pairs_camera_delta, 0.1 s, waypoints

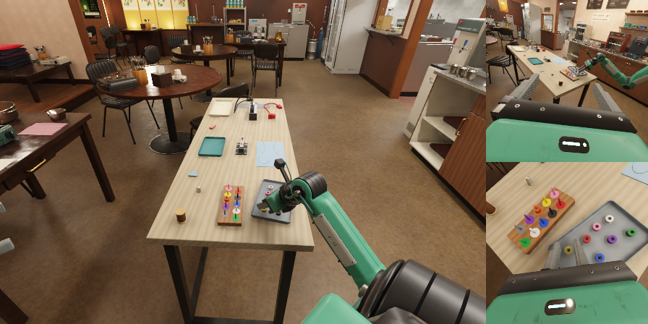R 70 135 807, -48 33 81, 71 -39 58, 27. L -441 117 446, 72 -32 62, 70 41 -59, 110. Camera 597, 0 -83 -55

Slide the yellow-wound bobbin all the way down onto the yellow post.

R: position x=+0 y=+2 z=+2 | L: position x=-1 y=+0 z=+0 rotation rx=+0.1 ry=+0.0 rz=+0.0
